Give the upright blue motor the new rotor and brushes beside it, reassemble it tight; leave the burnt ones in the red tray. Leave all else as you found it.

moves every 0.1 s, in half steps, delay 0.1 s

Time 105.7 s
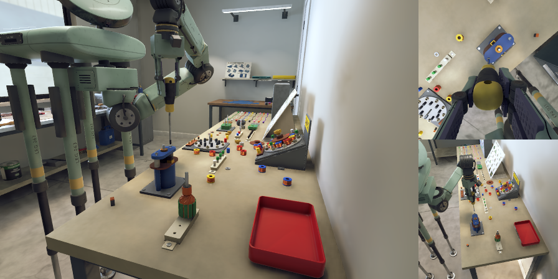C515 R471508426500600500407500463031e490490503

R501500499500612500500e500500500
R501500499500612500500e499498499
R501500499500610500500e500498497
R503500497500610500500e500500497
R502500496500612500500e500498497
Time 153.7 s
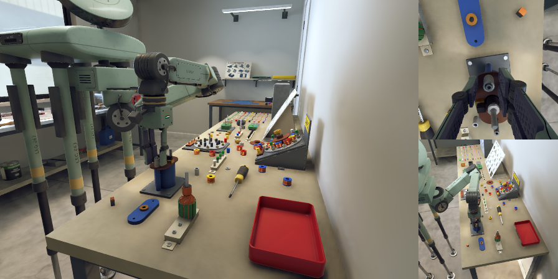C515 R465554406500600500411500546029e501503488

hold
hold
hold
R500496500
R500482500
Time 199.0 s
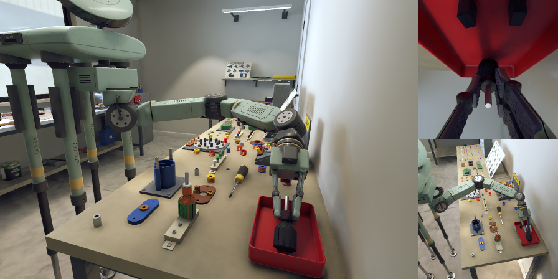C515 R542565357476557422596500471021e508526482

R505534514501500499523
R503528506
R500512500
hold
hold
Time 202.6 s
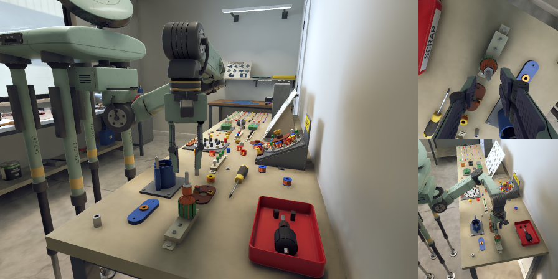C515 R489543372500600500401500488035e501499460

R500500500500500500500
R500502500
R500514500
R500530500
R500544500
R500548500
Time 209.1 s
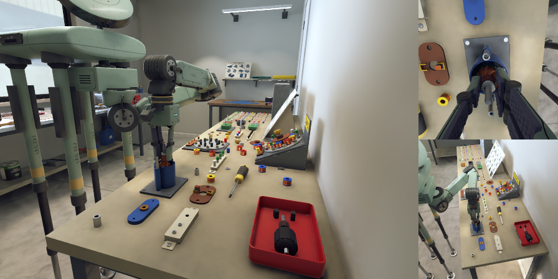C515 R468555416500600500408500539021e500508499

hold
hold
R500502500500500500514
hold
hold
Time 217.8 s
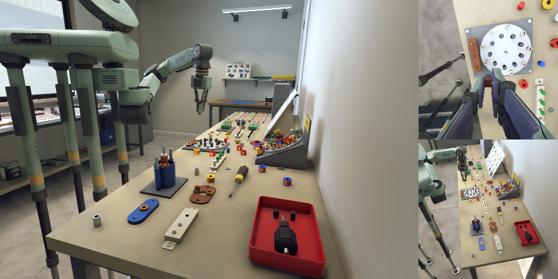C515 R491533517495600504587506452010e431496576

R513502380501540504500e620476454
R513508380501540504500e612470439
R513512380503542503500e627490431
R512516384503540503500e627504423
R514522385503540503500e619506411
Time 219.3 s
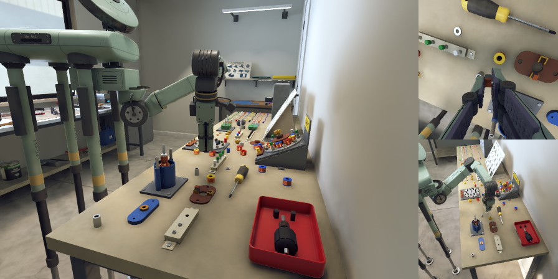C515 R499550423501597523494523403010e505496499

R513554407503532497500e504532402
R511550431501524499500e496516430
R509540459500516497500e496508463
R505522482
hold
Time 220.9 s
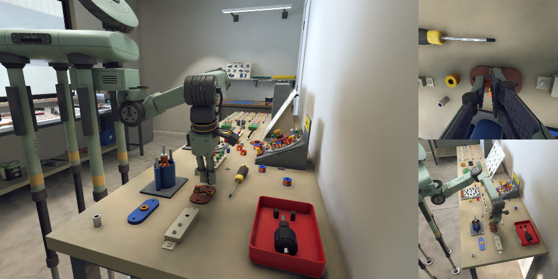C515 R502566401508597525470526408010e506503476

R500522500
R500516500
R500512500499500501500
R500508500493500504500
R500502500486500505500
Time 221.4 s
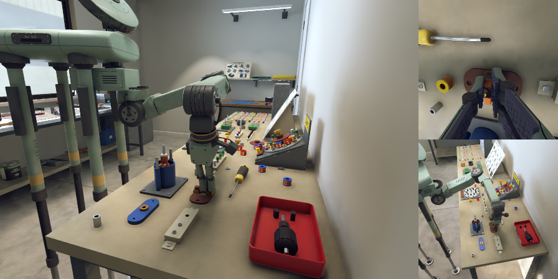C515 R501571401508597524469525408010e506506475

R499500501483500505500
R500500503483500505500
R503500503477500507500
R503502506473500511500
R503506506481500506500
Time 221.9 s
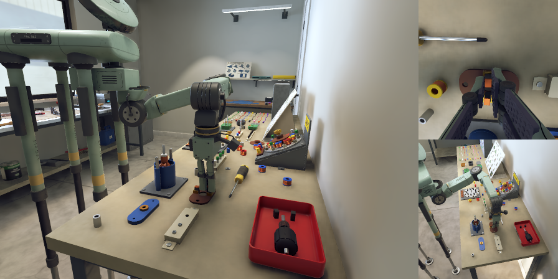C515 R501571401502600505468506406010e509508486

R501508501
R501508499
R504506499
R504502499
hold
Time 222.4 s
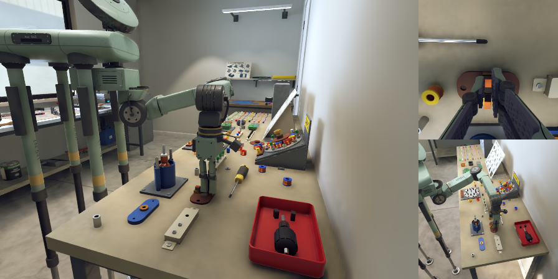C515 R502573401500600500468500405010e510511492

hold
hold
R500500500500500500511
hold
hold
hold
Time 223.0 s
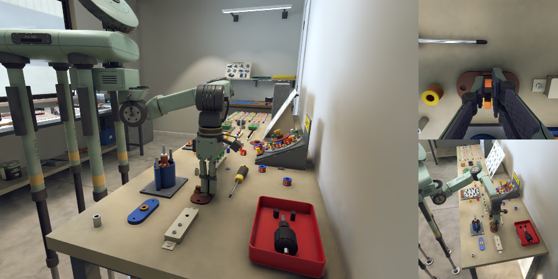C515 R502573401500600500468500405013e510511491

hold
hold
R500492500
R500476500
R500468500500508500540
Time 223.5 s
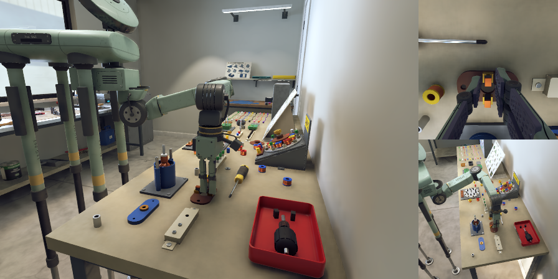C515 R502571401500600500468500405021e510510491

R499472501500524500540
R497480503500542500540
R494486503500558500540
R491492502501568501540
R491496502501570501533
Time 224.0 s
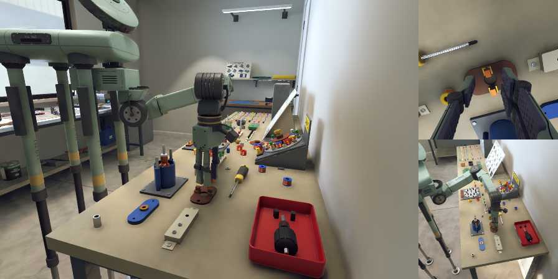C515 R501565402500600500436500423044e510509492

R493498501500570500500
R494500503500570500500
R491500502500570500500
R491502502500570500500
R493504504500568500500
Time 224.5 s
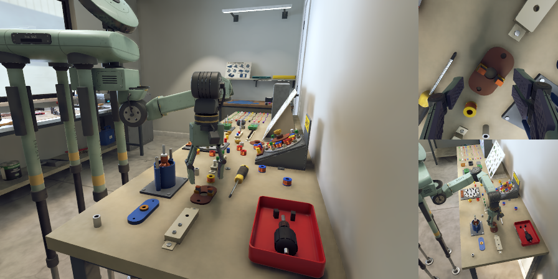C515 R499565403500600500402500480072e511513492

R494504503500566500500
R496504501500558500500
R496504501500542500500
R496504501500524500500e503514497
hold
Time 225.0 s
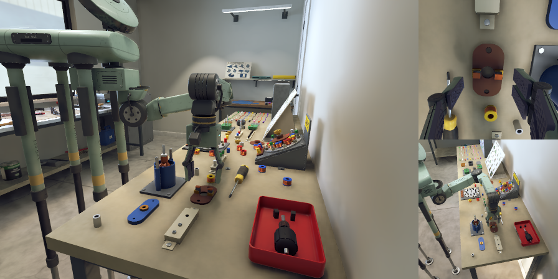C515 R498566403500600500405500531072e512517492

hold
R500500500500500500500
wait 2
R503518497
R506536497
R503546500
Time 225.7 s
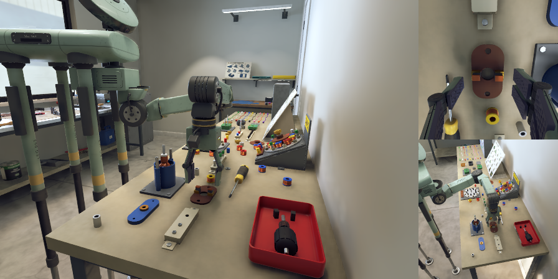C515 R498569403500600500405500533072e512519491

R500544500
R500528500
R500512500
R500504500
hold
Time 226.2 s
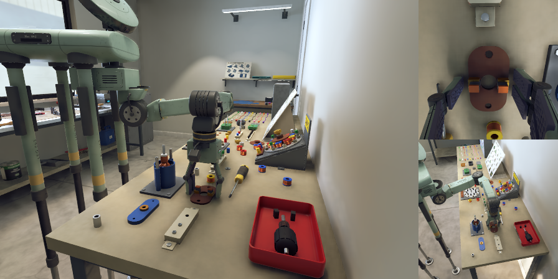C515 R498576403500600500405500533072e513523492

hold
R500500500500500500480
hold
hold
hold
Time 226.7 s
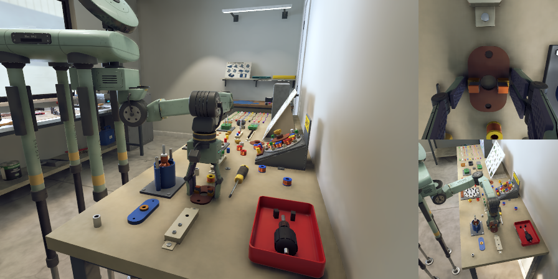C515 R498577403500600500405500532063e513523492

hold
hold
R500498500
R500486500
R500472500
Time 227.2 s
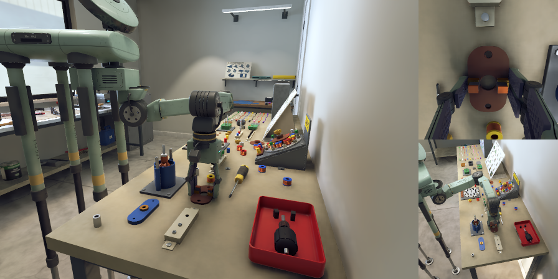C515 R498576403500600500405500532058e513523492

R499458501
R496444501
R488428505
R478416509
R467412514
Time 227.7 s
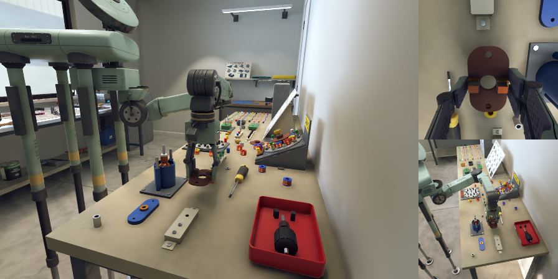C515 R496561404500600500405500533058e512516492

R455412519
R442418523500498500500
R435428526
R428442530e489468502
R423458532
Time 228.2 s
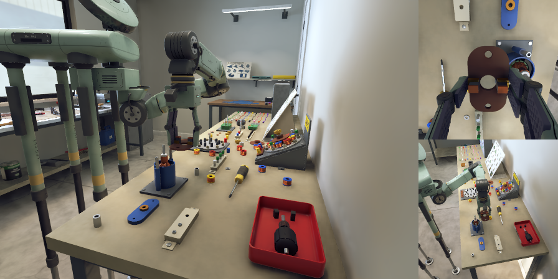C515 R482539410501600499405501532058e508503493

R431486528501498501500
R449512522
R471526513
R486528505
R496518501
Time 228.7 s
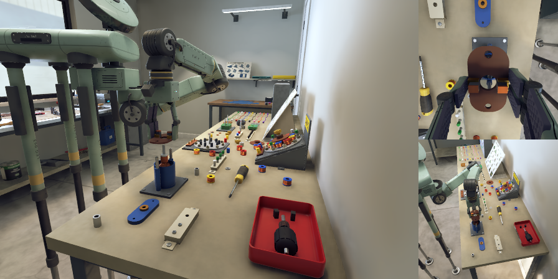C515 R468539416500600500405500531058e507500494

hold
hold
hold
R500522500
R500542500
R500536500
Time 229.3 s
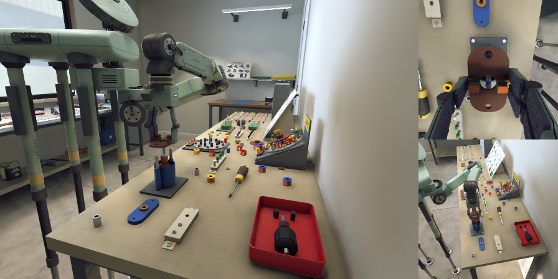C515 R468542416500600500405500531058e507502494

R500520500
R500510500
R500508500
R500506500
R500504500
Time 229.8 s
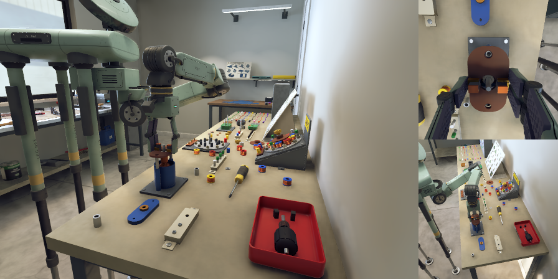C515 R468548416500600500405500531058e508504495

R500502500
hold
hold
R500514500
R500526500
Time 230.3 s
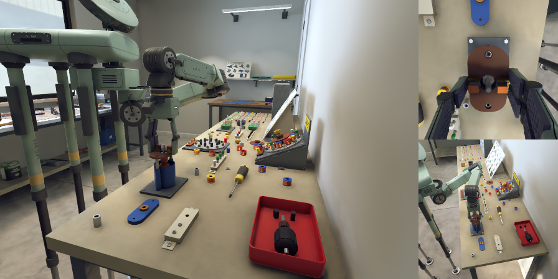C515 R468549416500600500405500531058e508505495

R500532500
R500530500
R500520500
R500510500
hold
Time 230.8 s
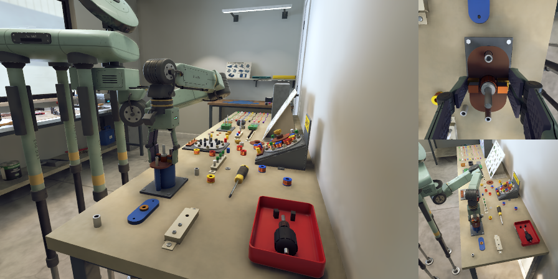C515 R468557416500600500405500531058e509508495

hold
hold
R500500500500500500514
hold
hold
hold
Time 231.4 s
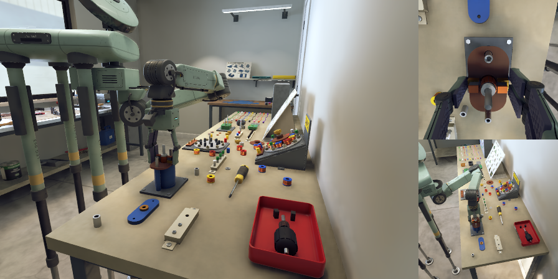C515 R468557416500600500405500531064e509508495

hold
hold
R500484500
R500456500
R503434503500500500460
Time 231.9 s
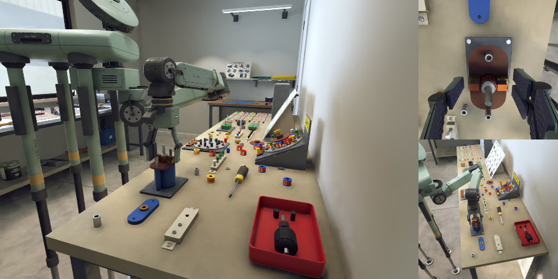C515 R468554416500600500405500531072e509507495

R505424506500500500460e490474501
R518428516500500500460
R535444533501500501463
R551478551
R562518560e496518582
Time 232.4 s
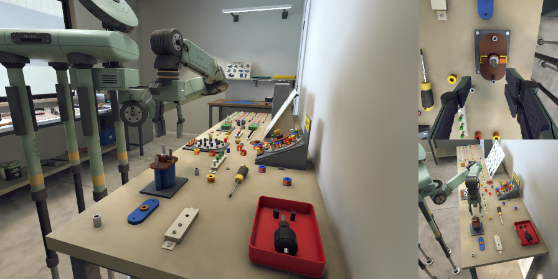C515 R473537421499600500405500531046e507502499

R563552561e490518593
R557570557e490530584
R547582549e486524574
R535588536e487522557
R524580524
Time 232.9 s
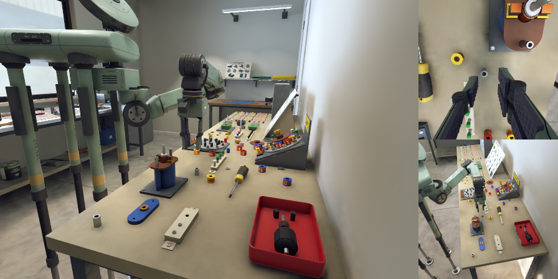C515 R489554436499600500405499531030e505508522

R512556511
R507534505
R501514501
hold
hold
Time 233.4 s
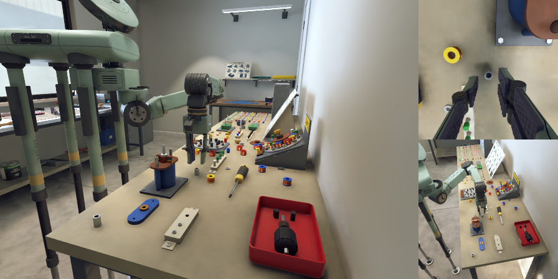C515 R491565438499600500405499531030e505514527

hold
R500516500
R499532499
R499540499
R500540500
R500528500
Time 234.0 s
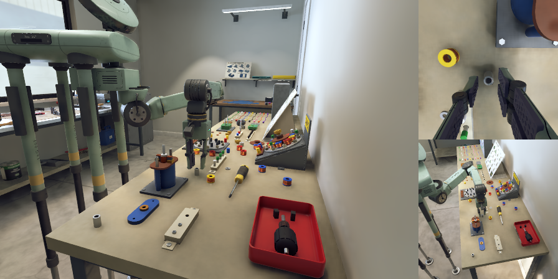C515 R491571438499600500405499531030e505516527

R500510500499500499480
hold
hold
hold
hold
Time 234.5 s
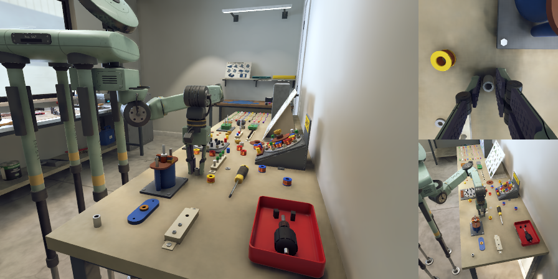C515 R491574438500600500405500531019e506518527

hold
R500498500
R500488500
R500470500
R497446500500502500500
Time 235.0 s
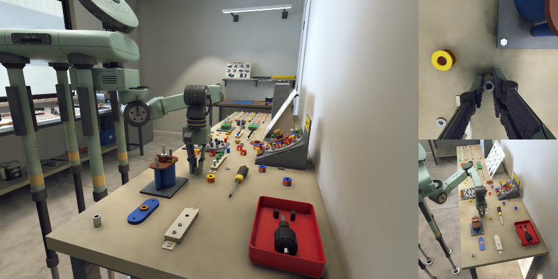C515 R491573438500600500405500531014e505517527

R492424494500504500500
R478404485501508501500
R460394474501514501500
R438404461500524500500
R425424452500530500500
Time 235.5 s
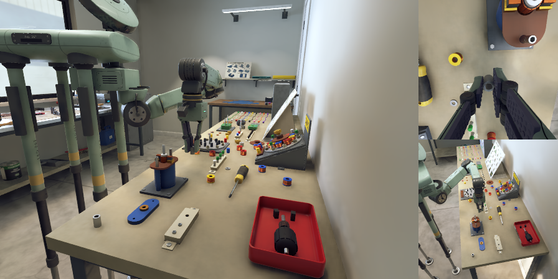C515 R486551435500600500407500537014e504506522

R434468457501524501500
R449504468501518501500
R473522482500510500500
R492524494
R499520501
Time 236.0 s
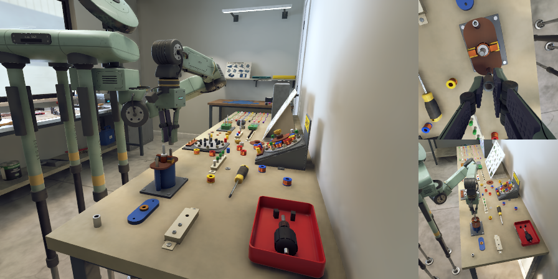C515 R471544426500600501416500554014e505499507

R501510501499500501500
R500506500
R500506500
R500504500
R500502500
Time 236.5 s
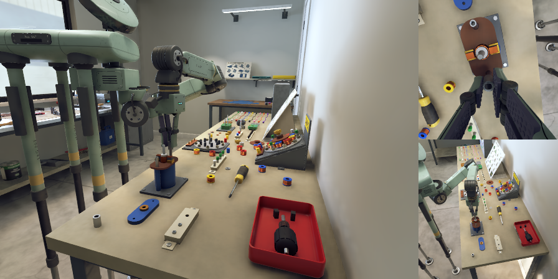C515 R471547426500600500416500554014e506501508

hold
hold
R500522500
R500542500
R500534500
R500514500500500500516
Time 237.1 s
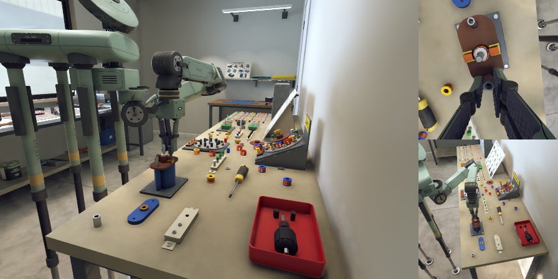C515 R471552426500600500416500554014e506503508

hold
hold
hold
hold
hold
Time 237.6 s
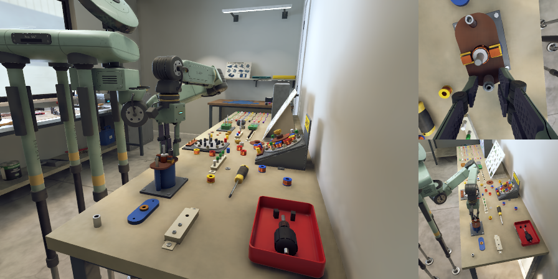C515 R471554426500600500416500554030e507504508

R500496500
R500474500
R499450499500502500500
R494434487500506500500
R483428467500512500500e495472453
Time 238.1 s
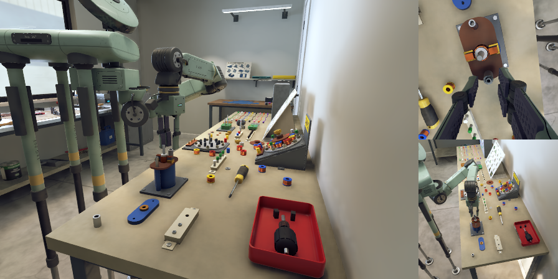C515 R471546425500600500417500555030e506501508

R466448436500524500500
R452476408500536500500
R444504397501542499500
R442524394500544500500
R442540394497544500500
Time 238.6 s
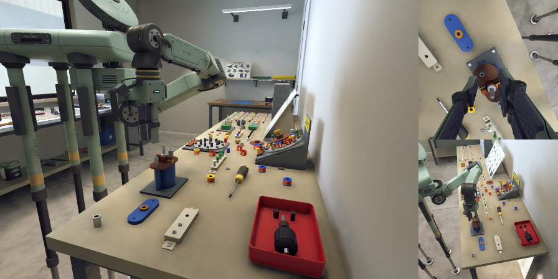C515 R459538404500600501436499577030e504496484

R446548395497542500500
R446556398499540499500
R447564400497538500500
R451570407499536501500
R457572420499534501500
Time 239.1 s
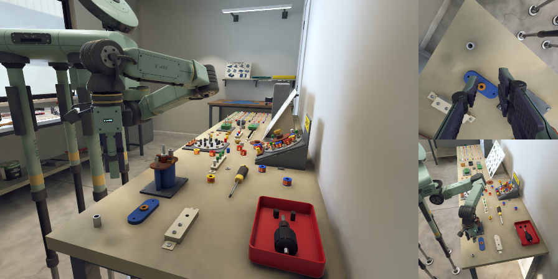C515 R444552377500600501469499595030e496502453

R470564443497524500500
R483552467497514500500
R494530487
hold
hold
